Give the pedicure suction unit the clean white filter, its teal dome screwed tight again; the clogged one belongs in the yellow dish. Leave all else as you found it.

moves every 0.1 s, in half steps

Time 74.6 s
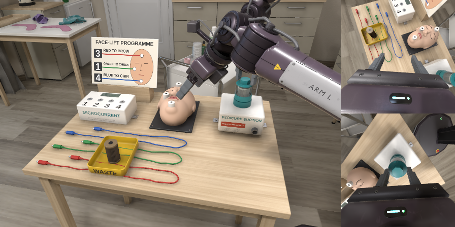C533 R560593440500600500572500431049e617479460 L509580403455582535562500579075e591561321

R504498499500410500460e500506502
R504500499498432500460e500510502
R504500499500462500500
R504498501500488500460
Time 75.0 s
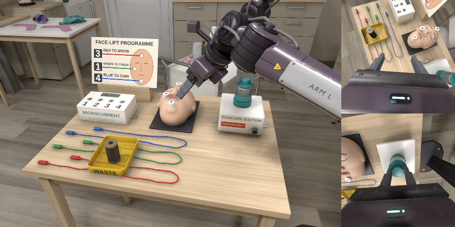C533 R559593440500600500597500475033e617479460 L509580403455582535562500579075e591561321

hold
hold
hold
hold
R506498499500544500500
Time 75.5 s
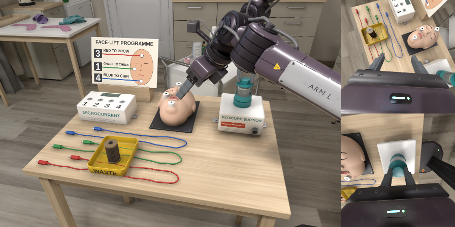C533 R559593440500600500596500472032e618479461 L509580403455582535562500579075e591561321

R506498499500588500500
R506498499500604500500
R506498499500606500500
R506498499500606500500
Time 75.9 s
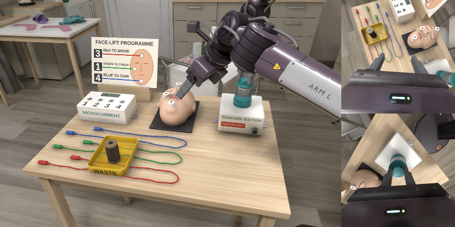C533 R559593441500600500549500413032e620486464 L509580403455582535562500579075e591561321

R506498499500606500500
R508498499500606500500
R508498499500606500500
R508498499500606500500
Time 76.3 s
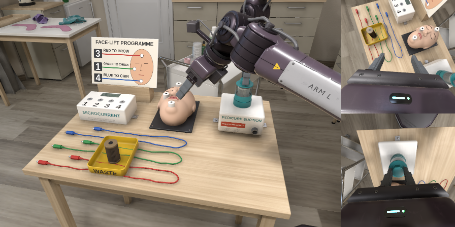C533 R559593441500600500473500404032e622493466 L509580403455582535562500579075e591561321

R508498499500606500500
R508498499500606500500
R508498499500606500500e504524499
R508498499500606500500e500508498
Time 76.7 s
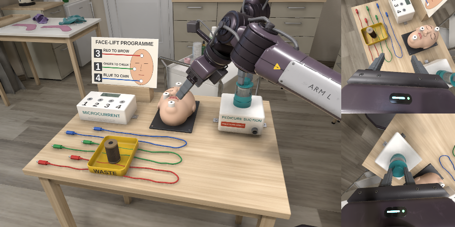C533 R559593441500600500412500452032e624499466 L509580403455582535562500579075e591561321

R507498497500606500500e500506498
R506498497500604500500e497502496
R506498497500606500500e497500496
R506498497500606500500e497500496
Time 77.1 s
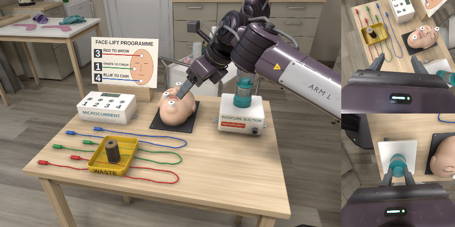C533 R559594441500600500404500528032e624499466 L509580403455582535562500579075e591561321

R506498497500604500500e497504496
R506498497500606500500e500502498
R506498497500606500500e500500498
R506498497500606500500e500500498
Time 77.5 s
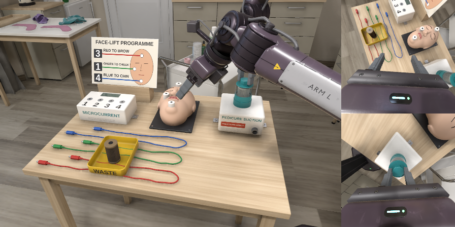C533 R559594441500600500452500588032e624499466 L509580403455582535562500579075e591561321

R506498499500604500500e495500497
R506498499500592500500e495500497
R506498499500582500500
R506498499500570500500e495498497
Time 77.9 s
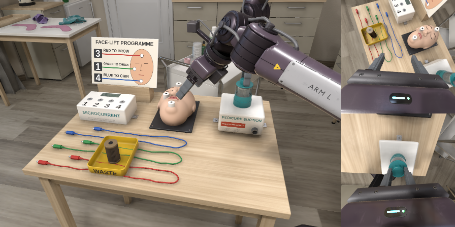C533 R560594441500600500515500599032e624500466 L509580403455582535562500579075e591561321

R506498499500562500500
R504498499500554500500
R500498500500542502500
R500500500500526500500
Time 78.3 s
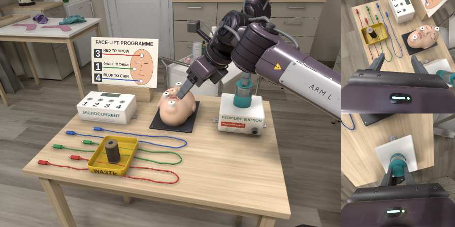C533 R560594440500600500545500589032e624501467 L509580403455582535562500579075e591561321

R502500502500512500500
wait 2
R502498500500502500525
R504498499500500500540
R504490499500500500540
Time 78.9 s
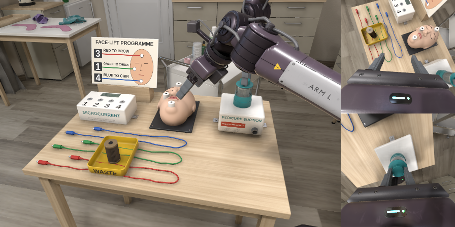C533 R560594440500600500546500589032e624501466 L509580403455582535562500579075e591561321

R504482499500500500540e494484499
R506464499503496504540e501468508
R514454497505488507537e505456513
R524454498508478513500e519454525
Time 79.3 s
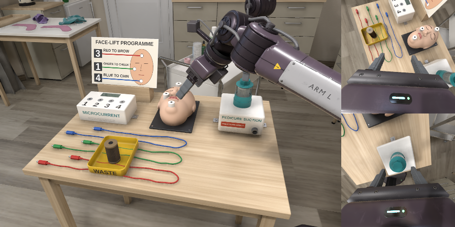C533 R561586440497600503541499591079e625495469 L509579403455582535562500579075e591561321

R530456496514466518500e535464532 Le500502508
R538460495519454523500e546472538
R542464494522446528500e554472541
R545466491522444530500
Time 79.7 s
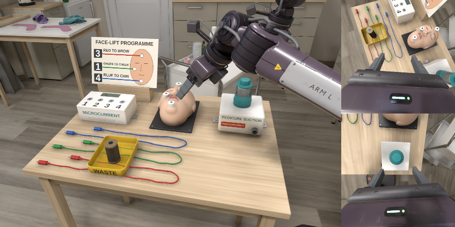C533 R569578439475596512507489599080e635487477 L509580403455582535562500579075e591561321

R544464488522444530500e572486537
R541468488521450527500e567494532
R533472490519458523500 Le495500505
R523480492511468516500
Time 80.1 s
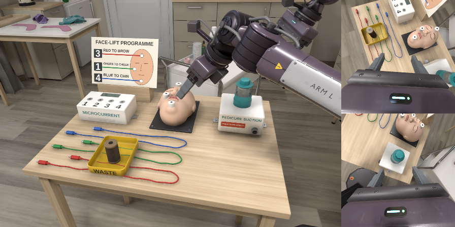C533 R577571437452587513475473593080e650484484 L509580403455582535562500579075e591561321

R515488495506480511500
R508494499503492506500
R504498497
R501498496500500500500
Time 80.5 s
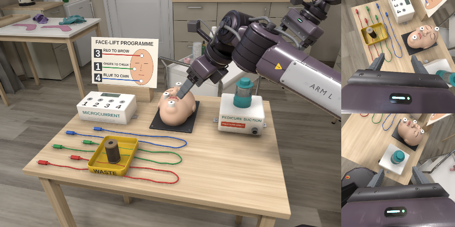C533 R578570436448585512471470591080e655485486 L509579403455582535562500579075e591561322

hold
hold
hold
hold
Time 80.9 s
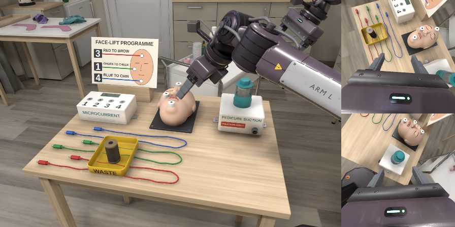C533 R578570436448585512471470591080e655485486 L509579403455582535562500579075e591561321

hold
hold
hold
hold
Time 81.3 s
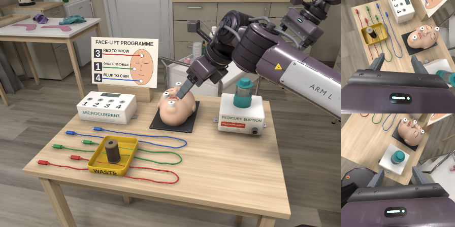C533 R578570436448585512471470591080e655485486 L509580403455582535562500579075e591561321

done
